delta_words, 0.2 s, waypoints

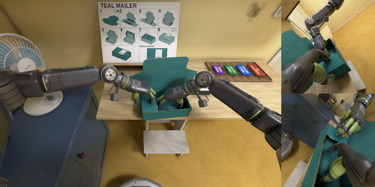R 148 536 380, -2 100 5, -100 -2 9, 84, tips 12 -5 123, 23 94 125, 6 95 125, -10 40 66, -21 39 59. L 18 478 367, 18 98 1, -98 18 -11, 45, tips 15 -17 124, 24 -77 125, 6 -77 125, -10 -40 66, -21 -39 60. Base. Head 0 49. Camera 1412, 0 75 66, 100 0 0

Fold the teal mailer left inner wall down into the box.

R left 3 down 14 near 5 tipnear 1 tipleft 2 close 16t510514501i500500500m500497500r499500501l500500500 L down 6 away 1 tipleft 2 close 9t500495500i500505500m500505500r500500500l500500500 B500500500
